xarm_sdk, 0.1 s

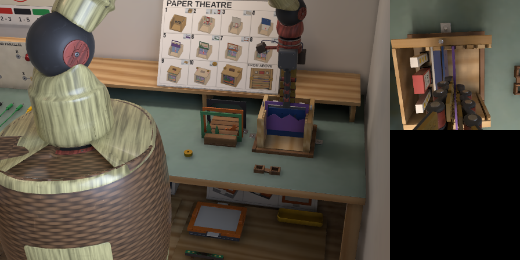R 467 -521 945, -1 0 -100, -97 26 1, 1. Base. Camera -913 -274 1708, 85 2 -52, -1 -100 -5
arm.set_servo_cartesian([467.2, -520.9, 945.5, 179.5, -0.2, -105.1])
arm.set_gripper_position(10)
base.move(0.0, 0.0, 0.0)

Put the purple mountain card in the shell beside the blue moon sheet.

arm.set_servo_cartesian([467.3, -521.1, 926.1, 179.9, -0.3, -105.0])
arm.set_gripper_position(0)
base.move(0.0, -0.3, 0.0)
